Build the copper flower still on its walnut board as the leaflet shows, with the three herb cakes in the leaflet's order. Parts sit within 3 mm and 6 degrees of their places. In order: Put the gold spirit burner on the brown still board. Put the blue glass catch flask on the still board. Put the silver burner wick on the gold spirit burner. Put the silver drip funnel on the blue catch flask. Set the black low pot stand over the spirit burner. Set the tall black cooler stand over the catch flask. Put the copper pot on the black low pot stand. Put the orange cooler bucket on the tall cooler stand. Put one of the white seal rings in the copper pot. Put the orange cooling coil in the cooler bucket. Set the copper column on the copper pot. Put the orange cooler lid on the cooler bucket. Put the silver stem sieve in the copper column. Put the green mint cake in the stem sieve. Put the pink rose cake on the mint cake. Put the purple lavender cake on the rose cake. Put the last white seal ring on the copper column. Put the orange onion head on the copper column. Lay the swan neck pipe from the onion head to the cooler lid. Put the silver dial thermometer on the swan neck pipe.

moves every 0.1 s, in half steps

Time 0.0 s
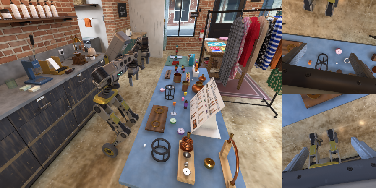C531 R481619495500600500462500407110e434577442 L506608562500600500538500593110e498566633

hold
hold
L502500501500496500500
L505502503500490500500
L508502505498484499500
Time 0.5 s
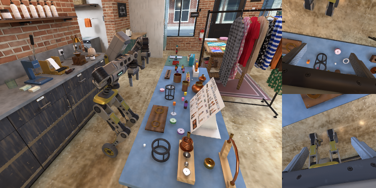C531 R481619495500600500462500407110e434577442 L507608563500600500533500594110e498566633

L510504507498478499500e506510509
L512504508498472499500e511514509
L515506510498468499500e508516510
L517506514498462499500e506516513
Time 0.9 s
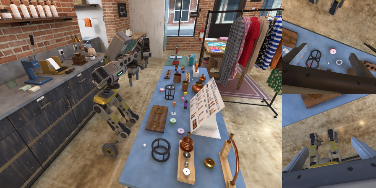C531 R481619495500600500462500407110e434577442 L510609565501600498511501599110e500569635

L519508515497456498500e507518514
L522510517497450498500e508520517
L524510518497444498500e508522517
L526512519497440498500e509524520
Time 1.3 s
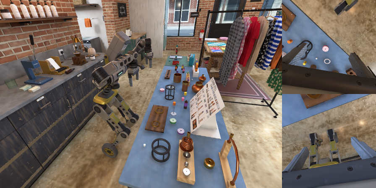C531 R481619495500600500462500407110e434577442 L515611569504600497471504595110e501573639

L528514523496436500500e508524522
L529514526494432498500e505526522
L529514526494430498500e505530522
L529516526494428498500e505530522
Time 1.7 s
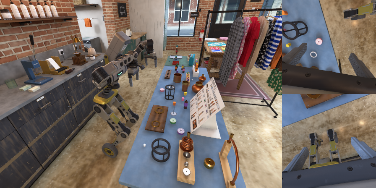C531 R481619495500600500462500407110e434577442 L521614574507600495427508567110e503579644

L529518528494424498500e502530523
L528518530493422500500e501530524
L527518532491420499500e499532523
L529520533492420497500e498532525
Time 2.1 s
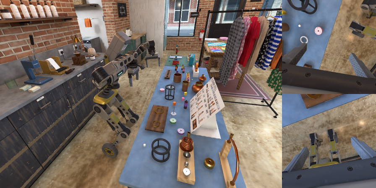C531 R481619495500600500462500407110e434577442 L528619581511599494402511513110e503586649

L526520533493420500500e498532522
L525520535493422500500e496530521
L523520534491422499500e493530522
L522520533491424499500e493528522
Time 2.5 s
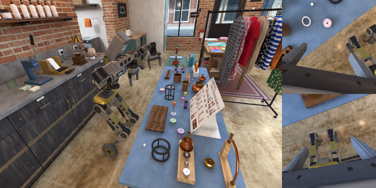C531 R481619495500600500462500407110e434577442 L533623589514599495412510454110e502593654

L520520535491428499500e491528521
L519520534491430499500e490526520
L514518533494432498500e491526518
L514518530494438498500
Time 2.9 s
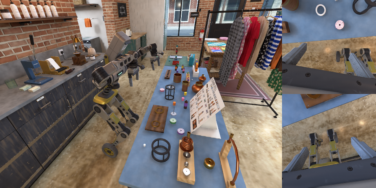C531 R481619495500600500462500407110e434577442 L537627596517599498448507415110e500599658

L512516529494442498500
L509514527494448498500
L508514524494454498500
L508512522494458498500
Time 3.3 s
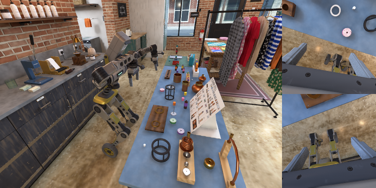C531 R481619495500600500462500407110e434577442 L539631602519598499484502401110e497603661

L505510518497464498500
L505508515497472498500
L504506512498480499500
L502504508498486499500
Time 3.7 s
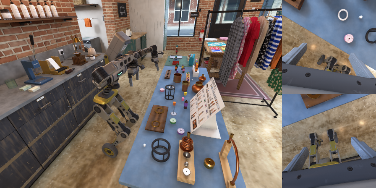C531 R481619495500600500462500407110e434577442 L540632605520598501504500400110e496605663

hold
L502500501500498500500
hold
L500500500
hold
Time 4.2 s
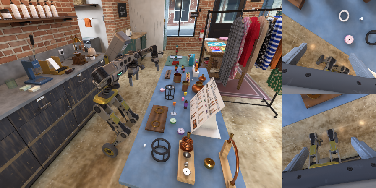C531 R481619495500600500462500407110e434577442 L540632605520598501506500400110e496605663

L502500501500500500468
L510500507
L525500514500498500500
L539500521499496497500
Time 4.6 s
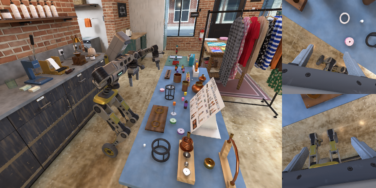C531 R481619495500600500462500407110e434577442 L544632608520598501507500400078e496605663

L553500529
L566498538499496497500
L575498542500494496500
L578500541502494497500
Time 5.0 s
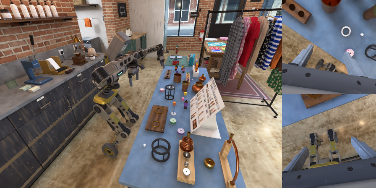C531 R481619495500600500462500407110e434577442 L559632616522597502511500401078e498605662

L574500541502494497500
L563498536500496496500
L549498527500496496500
L534498517
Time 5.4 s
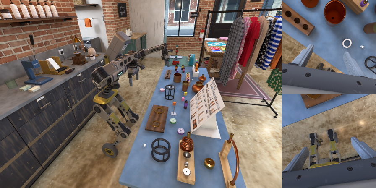C531 R481619495500600500462500407110e434577442 L571632623524597503514500401078e501604658

L521500511
L510500507
hold
hold
hold
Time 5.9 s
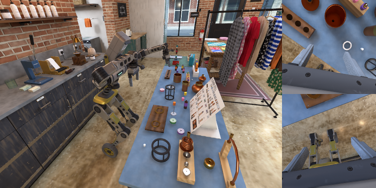C531 R481619495500600500462500407110e434577442 L573632624524597504514500401078e502603658

B501500498
B502500492
B504500485
B506500477
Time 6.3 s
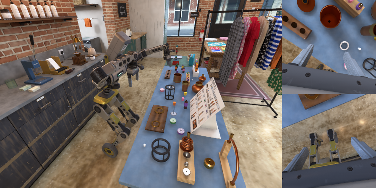C531 R480619493500600500459500409110e432577441 L576632619524597503511500401078e505603655

L501500498 B509500469
L502500497 B511500462
B512499456
R498500499 B514499450
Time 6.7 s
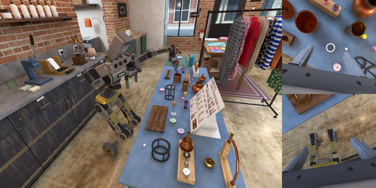C531 R476619484500600500448500415110e423577439 L588632596524597500499500400078e520603643

L498500499 B516499444
B517499438
B518499433
B520499430
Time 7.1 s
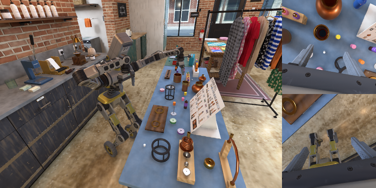C531 R467619471500600500432500426110e408577437 L599632559524597495479500402078e541603619

L501500498 B521499426
B522498423
R498500499 B522498421
B522498419
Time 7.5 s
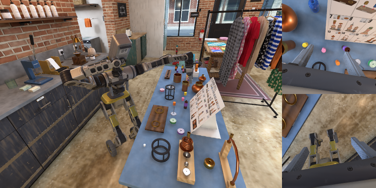C531 R454619457500600500417500445110e388577438 L603632511522597489456500410078e561603584

B522498418
B523499419
B523499420
L500500500 B522498421
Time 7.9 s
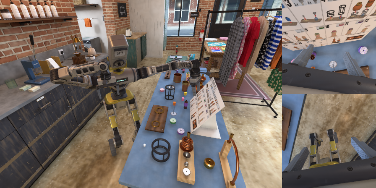C531 R437619447500600500406500467110e369577445 L595632462519597484435500424078e573603543

B521498423
B520499425
B520499429
B519499434
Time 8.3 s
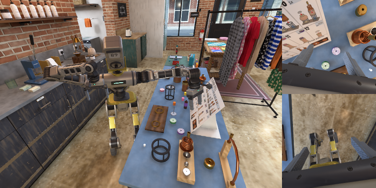C531 R420619442500600500401500489110e352577456 L577632421515597481420500440078e574603504

B517499438
B516499443
L501498503 B514499449
L502500501 B512499456
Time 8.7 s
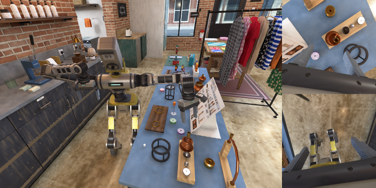C531 R407619441500600500400500506110e342577467 L558632394511597478411500455078e568603474

R502500501 B510500462
L502500501 B509500469
B507500477
L502500501 B504500484
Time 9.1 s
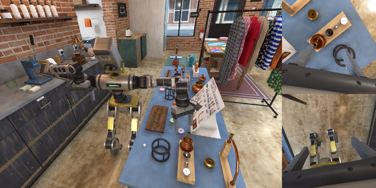C531 R400619441500600500401500515110e337577473 L547632381509597477407500463078e563603459

R501500498 L502500504 B502500492
hold
hold
hold
hold
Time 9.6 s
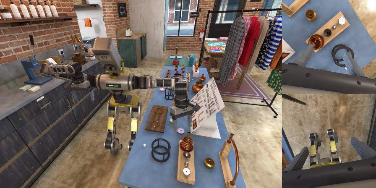C531 R400619441500600500401500516110e337577474 L546632380509597477407500464078e563603457

hold
L510506495
L523514491498498499500
L538524486498496499500
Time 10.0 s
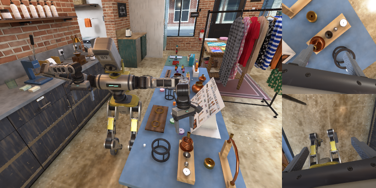C531 R400619441500600500401500516110e337577474 L549634379510597477407500463078e563604457

L548532481497494501500
L560542477496494500500
L568548472495494497500
L573554471495492497500
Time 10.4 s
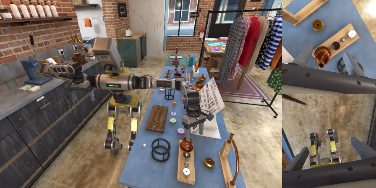C531 R400619441500600500401500516110e337577474 L563644373512596475409500458078e563607457

L571558472497492498500
L564560475497494498500
L556562476497494498500
L544558481497496498500
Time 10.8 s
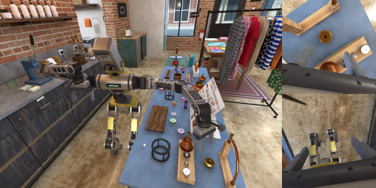C531 R400619441500600500401500516110e337577474 L577657368514595474411500454078e562610455

L529550488497498498500
L514536493
L507524497
hold
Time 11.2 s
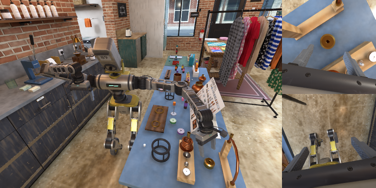C531 R400619441500600500401500516110e337577474 L580665367515595473412500453078e562612453

hold
L500500500
hold
L500502500
L503510499499498502500
L505522496
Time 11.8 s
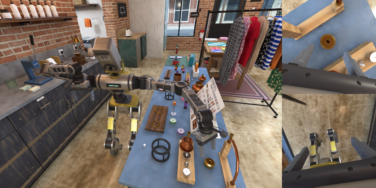C531 R400619441500600500401500516110e337577474 L580666367515595472412500453078e562613453

L510534492
L510542488
L510546488
L508544488e486506481
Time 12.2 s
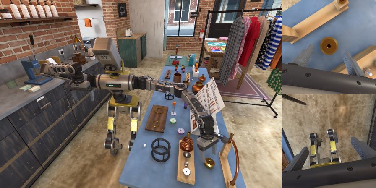C531 R400619441500600500401500516110e337577474 L582674364514595472412499452078e560615450

L507540490
L505532489
L503526492
L503518495
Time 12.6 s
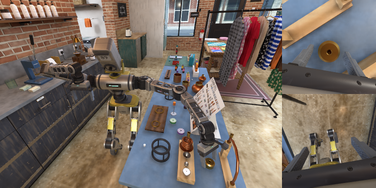C531 R400619441500600500401500516110e337577474 L584682362514595472412499453078e557617446

hold
hold
hold
L500500500500500500460
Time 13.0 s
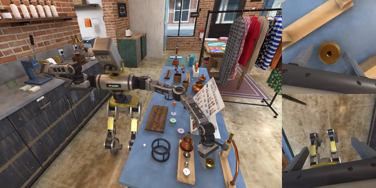C531 R400619441500600500401500516110e337577474 L584683362514595472412499453078e557618446

L500500500500500500460
L500500500500500500460
L500500500500500500490
L500500500500500500490
L500500500500500500490
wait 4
L500486500
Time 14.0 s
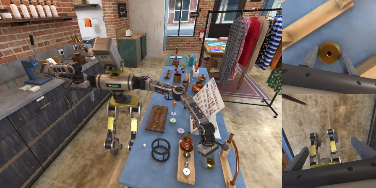C531 R400619441500600500401500516110e337577474 L584683362514595472412499452053e557618446

L500470500
L500448500
L499430502
L493414503500502500500
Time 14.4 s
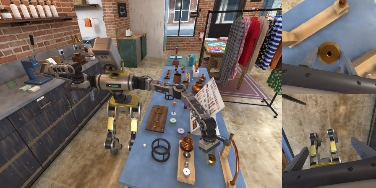C531 R400619441500600500401500516110e337577474 L584672362514595472412499453053e558614447

L488406504500504500500
L480404509500506500500
L472410513500508500500
L470424517500508500500
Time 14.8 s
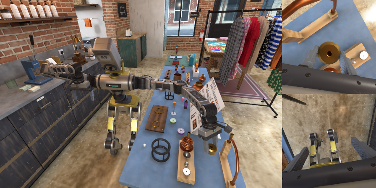C531 R400619441500600500401500516110e337577474 L579652364513595471410499457053e560608450

L471440515502506501500
L476460511502506501500
L482476505
L492490505500502500500
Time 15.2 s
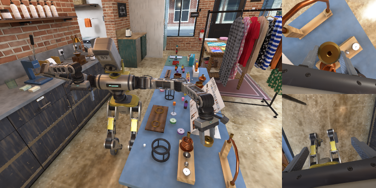C531 R400619441500600500401500516110e337577474 L574642367512595471408499460053e560605452

hold
L500500500
hold
hold
B495500500
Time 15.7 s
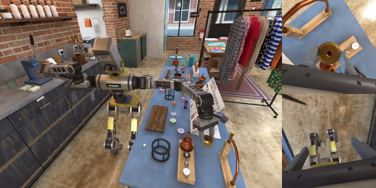C531 R400619441500600500401500516110e337577474 L574642367512595471408499461053e561605453

B486500499
B475500497
B465500496
B457500495
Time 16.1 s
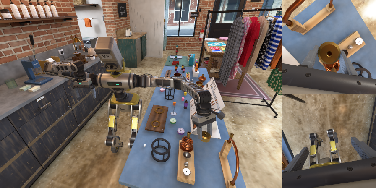C531 R401619451500600500401500517110e338577484 L574642375511595471408499461053e562605462

B450500495
B444500494
B439501493
B435501493
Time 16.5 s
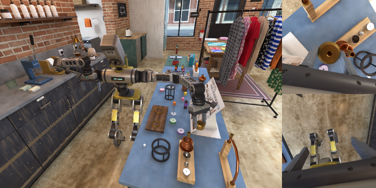C531 R403619476500600500402500518110e342577510 L576642397511595471407499463053e565605484

B434500493
B434500493
B436501493
B439501494
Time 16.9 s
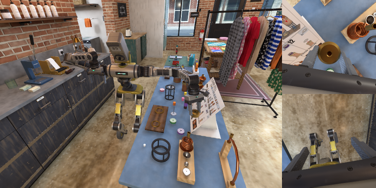C531 R408619506500600500402500521110e347577542 L578642424510595470406499465053e569605510

B443500494
B448500494
B456500495
B465500496
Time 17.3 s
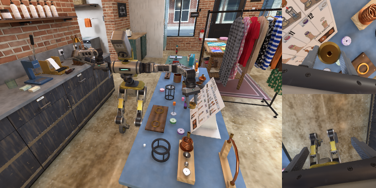C531 R412619530500600500403500522110e351577566 L581641444510595470406499467053e573605531

B474500497
B483500498
B492500500
hold
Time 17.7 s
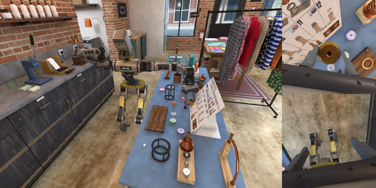C531 R413619538500600500403500523110e353577575 L582641452509595470405499467053e574605538

hold
hold
hold
L489504510500506500500
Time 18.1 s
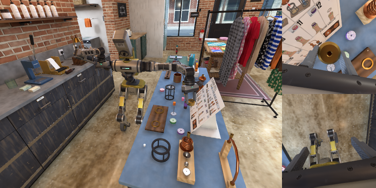C531 R413619537500600500403500523110e353577575 L582642451510595470405499467053e574605538

L474508521501512498500
L461512534500518500500
L447518545500522500500
L434526555500528500500
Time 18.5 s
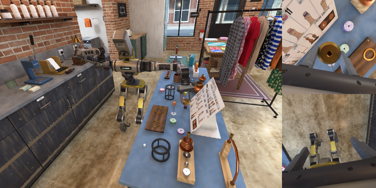C531 R413619537500600500403500523110e353577575 L574645458507595469402500480053e579609545

L424530563502534501500
L422534566502536501500
L422536566502536501500
L423540564502534501500
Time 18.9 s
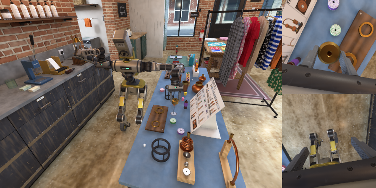C531 R413619538500600500403500523110e353577575 L557652472499595469400500506053e585614555

L423542564502534501500
L425548564502534501500
L431552558502532501500
L446554546499524502500
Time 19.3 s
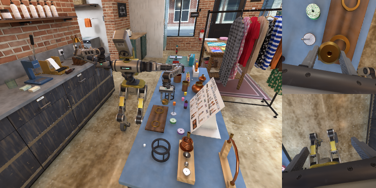C531 R413619538500600500403500523110e353577575 L540662486491595471405500531053e587618561

L461550534499516502500
L478540519502510501500
L490528508
L498514503500502500500
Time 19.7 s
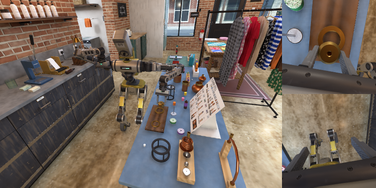C531 R413619537500600500403500523110e353577575 L535672491488595472408500538053e587619562

hold
hold
hold
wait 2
L499498497
